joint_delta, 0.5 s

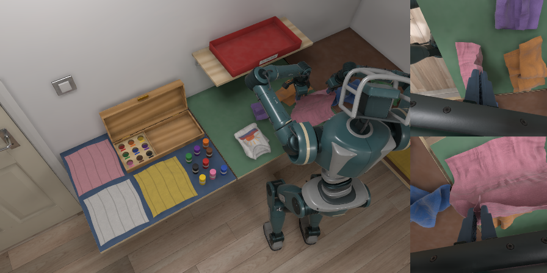R joints 87 44 -88 113 78 -83 57, 458 -149 184, 21 5 -98, -20 98 1, 9. L joints 113 24 -116 103 -68 63 156, 426 47 204, -2 -13 -99, 100 -7 -1, 2. Torso joints 373. Base. Camera -598 735 1570, 53 -10 -84, -17 -99 2

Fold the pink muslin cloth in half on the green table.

R469465485427467532469495 L454488483439481487456499 B500500500
